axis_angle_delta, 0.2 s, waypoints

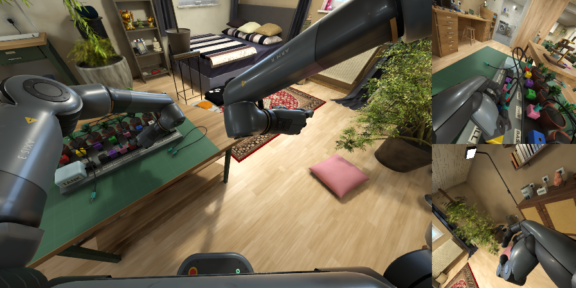R 501 -245 265, 83 -43 -35, -47 -88 -1, 5, tips 17 31 107, 25 62 109, 6 44 75, -13 40 66. L 597 336 63, 46 67 -58, 88 -44 18, 0, tips 18 -34 107, 25 -57 108, 6 -45 63, -14 -43 56. Base. Head -1 47. Camera 129 -2 525, 68 -2 -74, -3 -100 0

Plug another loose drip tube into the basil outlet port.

right position: 0.1 0.0 0.0; rotation: 0.45 0.11 0.89 0.2; gripper: 0.6; thumb: -0.1 0.0 0.0; index: 0.0 0.0 0.1; middle: 0.0 0.0 0.0; ring: 0.0 0.0 -0.1
left position: 0.0 0.0 -0.6; rotation: -0.29 -0.94 -0.21 0.4; gripper: 0.0; thumb: 0.4 -2.7 -1.7; index: -0.2 2.4 -2.0; middle: 0.0 0.0 0.0; ring: 0.0 0.0 0.0
base: 0.0 0.0 0.0
